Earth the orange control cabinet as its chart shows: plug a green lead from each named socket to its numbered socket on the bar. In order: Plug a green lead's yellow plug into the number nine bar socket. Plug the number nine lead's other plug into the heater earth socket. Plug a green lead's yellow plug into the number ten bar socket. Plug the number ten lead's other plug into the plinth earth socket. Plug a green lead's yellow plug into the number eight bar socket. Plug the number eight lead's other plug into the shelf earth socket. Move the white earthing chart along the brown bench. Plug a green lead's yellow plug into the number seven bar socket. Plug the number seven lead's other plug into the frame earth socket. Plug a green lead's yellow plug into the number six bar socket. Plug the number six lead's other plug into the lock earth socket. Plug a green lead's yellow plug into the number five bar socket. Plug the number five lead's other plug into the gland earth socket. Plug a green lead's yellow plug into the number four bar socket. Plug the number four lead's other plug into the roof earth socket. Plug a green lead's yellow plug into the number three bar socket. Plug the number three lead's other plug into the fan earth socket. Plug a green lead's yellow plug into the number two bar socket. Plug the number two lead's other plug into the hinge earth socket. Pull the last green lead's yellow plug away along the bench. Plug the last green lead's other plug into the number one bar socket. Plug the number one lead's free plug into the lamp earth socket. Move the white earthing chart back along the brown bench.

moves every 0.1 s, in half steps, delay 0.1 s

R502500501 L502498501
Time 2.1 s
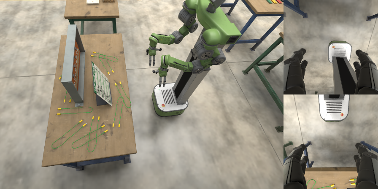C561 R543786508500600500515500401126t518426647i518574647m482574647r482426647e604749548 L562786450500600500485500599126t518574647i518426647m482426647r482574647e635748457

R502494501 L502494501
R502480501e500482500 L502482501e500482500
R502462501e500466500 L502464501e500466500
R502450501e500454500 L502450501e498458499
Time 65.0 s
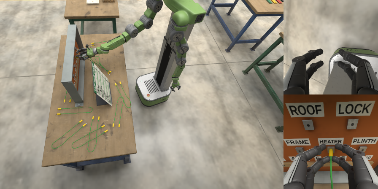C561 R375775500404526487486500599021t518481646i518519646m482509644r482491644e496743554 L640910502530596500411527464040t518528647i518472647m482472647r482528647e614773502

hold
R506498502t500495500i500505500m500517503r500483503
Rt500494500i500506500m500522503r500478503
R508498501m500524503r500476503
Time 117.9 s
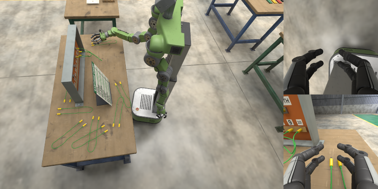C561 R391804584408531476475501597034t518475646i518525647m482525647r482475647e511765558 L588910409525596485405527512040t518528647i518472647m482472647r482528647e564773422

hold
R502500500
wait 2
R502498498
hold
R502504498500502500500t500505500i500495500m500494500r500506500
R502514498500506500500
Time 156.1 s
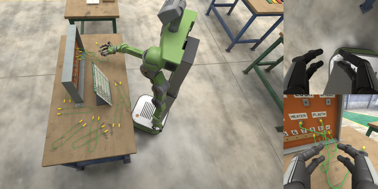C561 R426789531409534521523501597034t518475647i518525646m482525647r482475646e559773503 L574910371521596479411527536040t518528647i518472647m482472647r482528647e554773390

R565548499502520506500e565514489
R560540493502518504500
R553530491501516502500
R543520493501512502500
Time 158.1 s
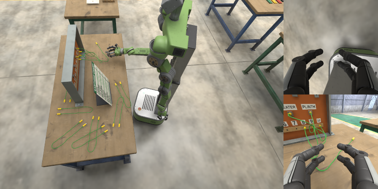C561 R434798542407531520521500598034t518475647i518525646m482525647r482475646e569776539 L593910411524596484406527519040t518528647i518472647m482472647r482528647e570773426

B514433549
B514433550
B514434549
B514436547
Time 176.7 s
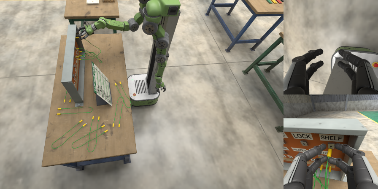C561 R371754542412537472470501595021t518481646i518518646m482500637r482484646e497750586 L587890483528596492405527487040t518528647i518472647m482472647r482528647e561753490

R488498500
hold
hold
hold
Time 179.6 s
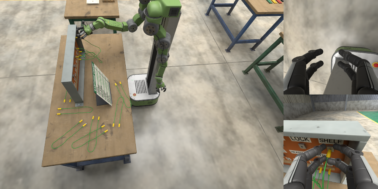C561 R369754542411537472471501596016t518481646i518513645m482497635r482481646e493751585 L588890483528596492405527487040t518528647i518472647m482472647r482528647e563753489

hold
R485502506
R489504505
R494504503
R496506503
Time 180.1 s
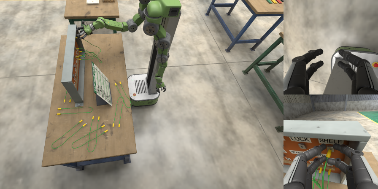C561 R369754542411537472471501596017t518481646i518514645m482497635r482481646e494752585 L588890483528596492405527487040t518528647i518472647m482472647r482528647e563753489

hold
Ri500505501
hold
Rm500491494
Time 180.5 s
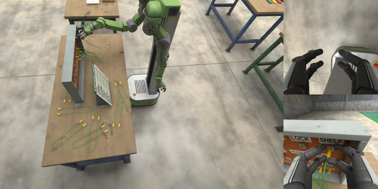C561 R369754542411537472470501595018t518481646i518515645m482497635r482481646e494752585 L588890483528596492405527487040t518528647i518472647m482472647r482528647e563753489

Rm500519510r500500501
Ri500505501m500530513
Ri500506502m500533513
R498504502499506504500m500513504r500499500
R500504498497514506500i500507502m500498499
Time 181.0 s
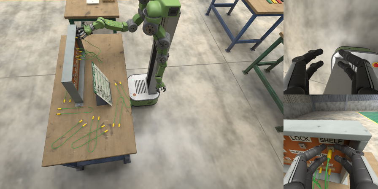C561 R369754542410536474472500596021t518481646i518518647m482526649r482481647e495752585 L588890483528596492405527487040t518528647i518472647m482472647r482528647e563753489

R505506495497520508500m500494498
R510502489499522508500i500502500m500495499
R509498491499516506500i500498499
hold
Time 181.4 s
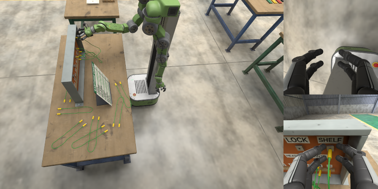C561 R370755541406532485485500599025t518481646i518522647m482520647r482481647e496753583 L587890483528596492405527487040t518528647i518472647m482472647r482528647e563753489

hold
hold
Ri500499500
Rm500497500r500503500
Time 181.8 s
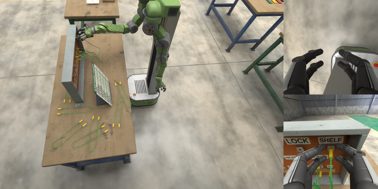C561 R370754540406531487486500599023t518481646i518520647m482519647r482481647e496753583 L588890483528596492405527487040t518528647i518472647m482472647r482528647e563753489

R500500500m500483493r500517493
hold
Rm500484493r500516493
Rm500484492r500516492
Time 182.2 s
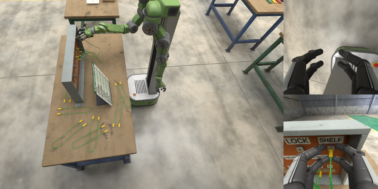C561 R371755540406531487486500599022t518481646i518519647m482509643r482491643e496753583 L588890483528596492405527487040t518528647i518472647m482472647r482528647e563753489

hold
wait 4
R496498503
R491498507
R487496504
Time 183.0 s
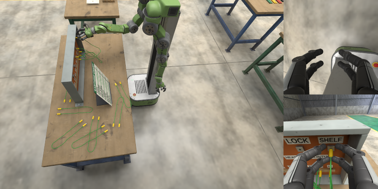C561 R370754541406531487486501599022t518481646i518519647m482509643r482491643e496753583 L588890483528596492405527487040t518528647i518472647m482472647r482528647e563753489

R484496502500500502500
R478496501
R474498501
R472498500
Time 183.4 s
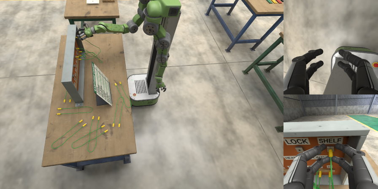C561 R369754541406531486486501599022t518481646i518519647m482509643r482491642e494752582 L588890483528596492405527487040t518528647i518472647m482472647r482528647e563753489

R478502501
R486502502
R494502503
R499504504
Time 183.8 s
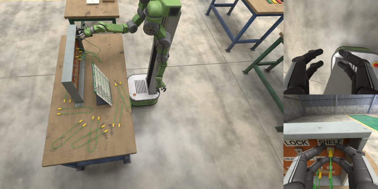C561 R369754541406531486486501599022t518481646i518519647m482508642r482490642e494752582 L588890483528596492405527487040t518528647i518472647m482472647r482528647e563753489

R505504505
hold
hold
hold
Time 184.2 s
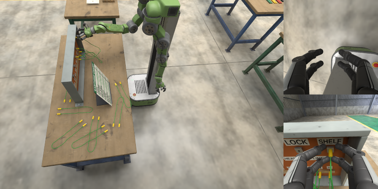C561 R369754541406531486486501599022t518481646i518519647m482508643r482490643e495753583 L587890483528596492405527487040t518528647i518472647m482472647r482528647e563753489

Rt500499500i500501500m500495498r500506498
Rt500494500i500506500m500520504r500482504
R504500503m500524504r500479504
R510498503m500521504r500479504
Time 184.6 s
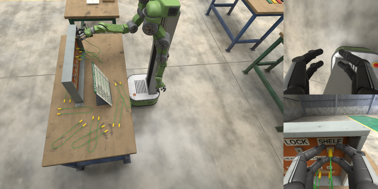C561 R370754541406531487486500599028t518477646i518522647m482516645r482483645e496753583 L588890483528596492405527487040t518528647i518472647m482472647r482528647e563753489

R526494505m500505501r500495501
R539490507m500497500r500502500
R549488509r500505499
R549486509
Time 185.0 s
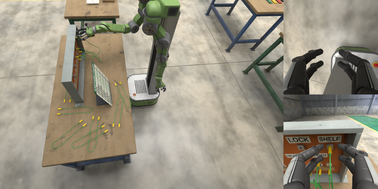C561 R376753542406531486486501599034t518475646i518525647m482527647r482473647e502754585 L587890483528596492405527487040t518528647i518472647m482472647r482528647e563753489

R539488507
R526492503
R512496502
hold
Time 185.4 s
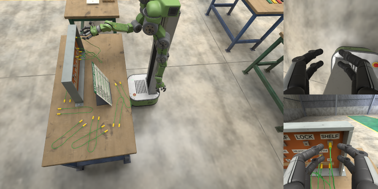C561 R383751543406531486486501599034t518475646i518525647m482526647r482475646e506754588 L588890483528596492405527487040t518528647i518472647m482472647r482528647e563753489

hold
hold
R524498505t500497500i500503500m500503500r500497500
R549494509t500492500i500508500m500507500r500492500
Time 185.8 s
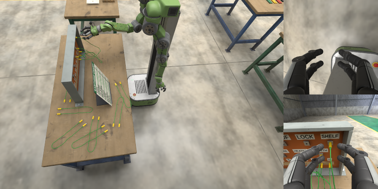C561 R384751543406531487486500599034t518475646i518525647m482526647r482475646e508754588 L588890483528596492405527487040t518528647i518472647m482472647r482528647e563753489

R559478510m500507500
R553460509
R532444504
R510436501
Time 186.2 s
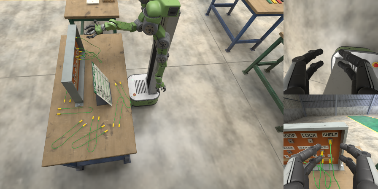C561 R395745545406531486486500599049t518467646i518533647m482532647r482467647e514753592 L588890483528596492405527487040t518528647i518472647m482472647r482528647e563753489

R498440500
R498454500
R498474500
hold
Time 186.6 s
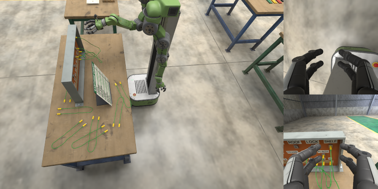C561 R396734545406531486486500599049t518467646i518533647m482533647r482467646e511751590 L588890483528596492405527487040t518528647i518472647m482472647r482528647e563753489

hold
hold
B500501500
B500504500
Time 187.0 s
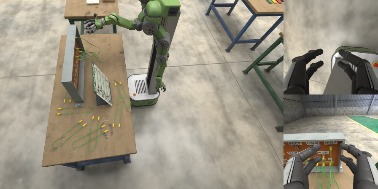C561 R396733545406531487486500599049t518467646i518533647m482533647r482467646e511751590 L588890483528596492405527487040t518528647i518472647m482472647r482528647e563753489

B500508500
R500500498 B500513500
B499517500
B499522500
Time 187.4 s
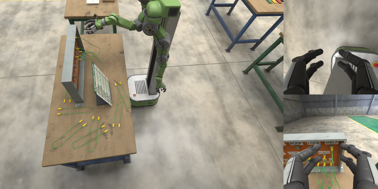C561 R396733541406531486486501599049t518467646i518533647m482533647r482467646e512751585 L588890480528596492405527487040t518528647i518472647m482472647r482528647e564753484

B499526500
B499530500
B498533500
B498537500
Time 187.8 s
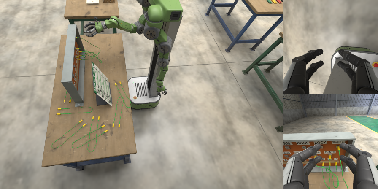C561 R398733530406531486486501599049t518467646i518533647m482533647r482467646e514751572 L590890468528596492405527487040t518528647i518472647m482472647r482528647e566753472

B498541500
B498545500
B498549500
B498552500
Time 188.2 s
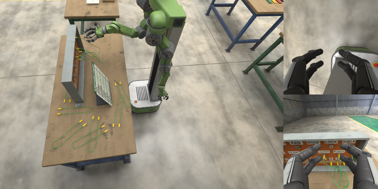C561 R401733512406531486486501599049t518467646i518533647m482533647r482467646e517751554 L593890450528596492405527487040t518528647i518472647m482472647r482528647e569753454

B497554500
B497556500
B497559500
B497561500
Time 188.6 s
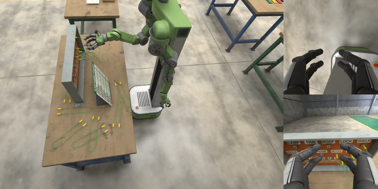C561 R405733489406531487486501599049t518467646i518533647m482533647r482467646e522751530 L598890427528596492405527487040t518528647i518472647m482472647r482528647e573753430

B497563500
B498565500
B497566500
B497567500
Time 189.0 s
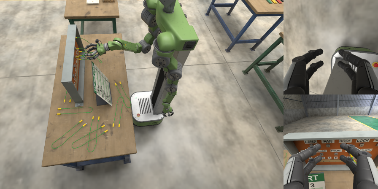C561 R410733462406531487486501599049t518467646i518533647m482533647r482467646e526751503 L602890400528596492405527487040t518528647i518472647m482472647r482528647e578753403

B497567500
B497568500
B497568500
B497568500
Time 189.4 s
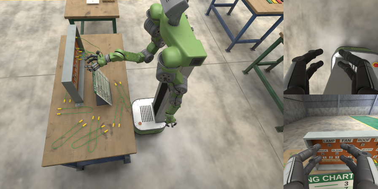C561 R416733430406531487486500599049t518467646i518533647m482533647r482467646e531751475 L608890368528596492405527487040t518528647i518472647m482472647r482528647e583753374

B497568500
B497567500
B497566500
B497564500
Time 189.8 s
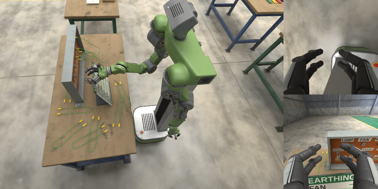C561 R420733405406531487486500599049t518467646i518533647m482533647r482467646e536751447 L612890343528596492405527487040t518528647i518472647m482472647r482528647e588753346

B497563500
B497561500
B497559500
B497556500
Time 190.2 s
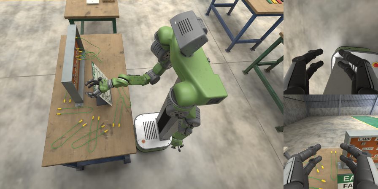C561 R425733378406531487486500599049t518467646i518533647m482533647r482467646e541751421 L617890317528596492405527487040t518528647i518472647m482472647r482528647e593753320

B498554500
B498551500
B498548500
B498545500
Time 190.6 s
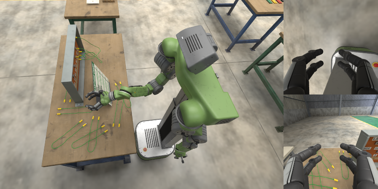C561 R429733356406531487486500599049t518467646i518533647m482533647r482467646e545751399 L621890295528596493405527487040t518528647i518472647m482472647r482528647e597753299

B498541500
B498537500
B498533500
B499530500
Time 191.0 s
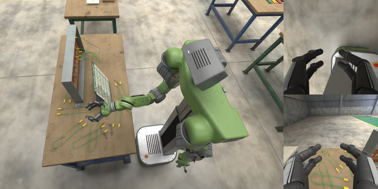C561 R432733339406531487486500599049t518467646i518533647m482533647r482467646e548751383 L624890278528596493405527487040t518528647i518472647m482472647r482528647e600753283

B499526500
B499522500
B499517500
B499512500
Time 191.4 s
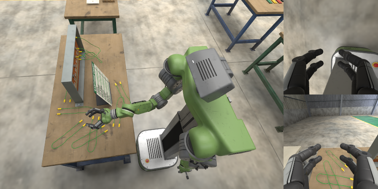C561 R434733329406531487486500599049t518467646i518533647m482533647r482467646e549751373 L626890268528596493405527487040t518528647i518472647m482472647r482528647e601753273

B500508500
hold
hold
hold
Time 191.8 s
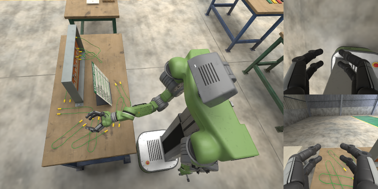C561 R434733326406531487486500599049t518467646i518533647m482533647r482467646e550751371 L626890265528596492405527487040t518528647i518472647m482472647r482528647e601753271

hold
hold
hold
R489500523503514496500
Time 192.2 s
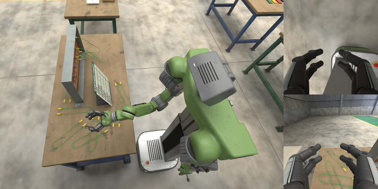C561 R434733327406531487486501599049t518467646i518533647m482533647r482467646e550751371 L626890265528596492405527487040t518528647i518472647m482472647r482528647e601753271

R475502553505528493500
R465502582508542489500
R458502603508554485500
R461502614509560481500
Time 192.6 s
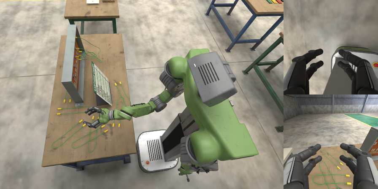C561 R428734343409538514514496599050t518467646i518533647m482533647r482467646e542749367 L626890265528596492405527487040t518528647i518472647m482472647r482528647e601753271

R464500616507560477500
R470498619503558474500
R472496621502558472500
R476496622498558471500
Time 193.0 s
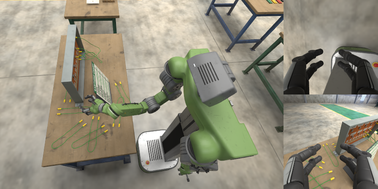C561 R421735369430551550551487585050t518467646i518533647m482533647r482467646e526741363 L626890265528596492405527487040t518528647i518472647m482472647r482528647e601753271

R476498622494556471500
R478500624492556471500
R481500627490556472500
R485502625487556474500
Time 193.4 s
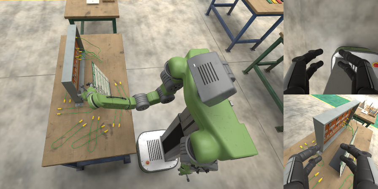C561 R418735395467566568578477559050t518467646i518533647m482533647r482467646e506727365 L626890265528596492405527487040t518528647i518472647m482472647r482528647e601753271

R490504622485554476500
R495506612485552480500
R499506599486548484500
R504504575489538490500
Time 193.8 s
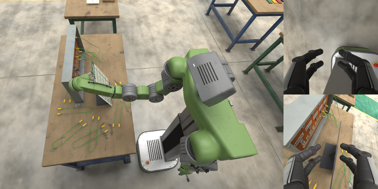C561 R417737416501574567590469532050t518467646i518533647m482533647r482467646e488710376 L626890265529596492405527487040t518528647i518472647m482472647r482528647e601753271

R505504551491526495500
R505502525494514497500
hold
hold
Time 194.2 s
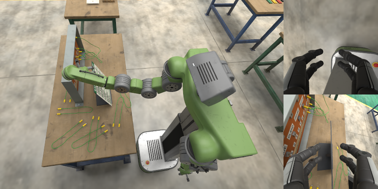C561 R417738426516577561592467518050t518467646i518533647m482533647r482467646e483704381 L626890265529596492405527487040t518528647i518472647m482472647r482528647e601753271

hold
hold
hold
R504498501
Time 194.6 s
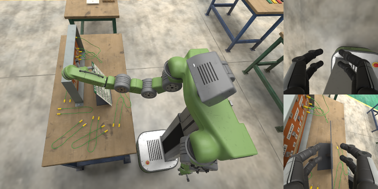C561 R417738425515577561592467519050t518467646i518533647m482533647r482467646e483704380 L626890265529596492405527487040t518528647i518472647m482472647r482528647e601753271

R506496501
hold
hold
hold
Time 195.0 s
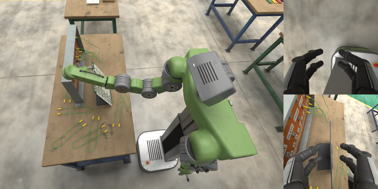C561 R418738425515577561592467519050t518467646i518533647m482533647r482467646e484704381 L626890265528596492405527487040t518528647i518472647m482472647r482528647e601753271

hold
R506512501t500505500i500494500m500494500r500505500
R512528502t500511500i500489500m500488500r500511500
R516542502t500511500i500488500m500487500r500512500
R520550503502500502500t500510500i500493500m500494500r500511500
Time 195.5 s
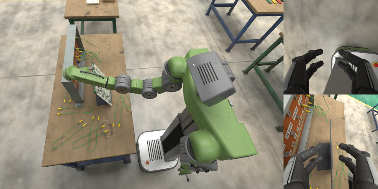C561 R419742426515577561592467519035t518475646i518526647m482525647r482473647e485709381 L626890265529596492405527487040t518528647i518472647m482472647r482528647e601753271

R522554503t500504500i500495500m500495500r500505500
R520552503i500495499m500494499r500504499
R518546502t500510496i500483494m500482493r500515494
R514538502t500502500i500496499m500495499r500504499
